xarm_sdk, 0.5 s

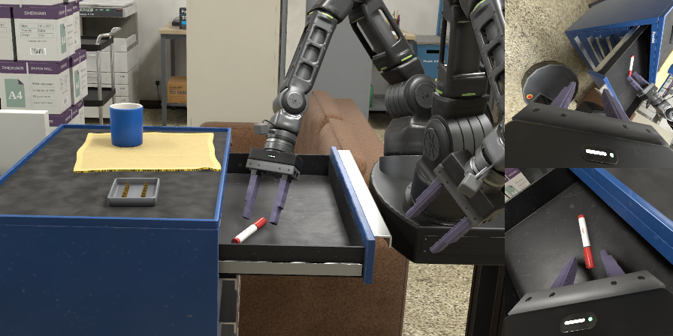R 431 75 26, 23 49 -84, 90 -44 0, 53. L 156 387 131, 39 -47 -79, 49 -62 61, 60. Camera 455 1455 563, 0 -95 -30, -100 0 2
right.set_servo_cartesian([430.9, 74.5, 25.6, -179.7, -32.8, 64.0])
right.set_gripper_position(412)
left.set_servo_cartesian([156.3, 386.7, 131.0, 142.2, -0.3, 38.8])
left.set_gripper_position(462)

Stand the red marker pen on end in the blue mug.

right.set_servo_cartesian([431.2, 77.4, 17.2, -179.9, -32.9, 64.0])
right.set_gripper_position(103)
left.set_servo_cartesian([155.7, 386.9, 131.3, 142.2, -0.3, 38.8])
